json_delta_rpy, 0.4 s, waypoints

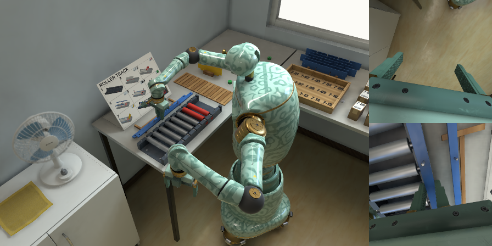R 563 -63 892, 1 0 -100, 85 -52 1, 19. L 362 443 967, 1 -1 -100, -97 25 -1, 110. Base. Camera 196 1128 1998, 14 -71 -69, -99 -14 -5

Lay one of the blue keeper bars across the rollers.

{"right": {"position": {"x": -27.6, "y": 23.5, "z": 1.1}, "rotation": {"roll": 0.0, "pitch": 0.3, "yaw": 0.4}, "grip": 0.00}, "left": {"position": {"x": -0.3, "y": -0.1, "z": 0.2}}, "base": {"forward": 0.0, "left": 0.1, "turn_left": 0.0}}
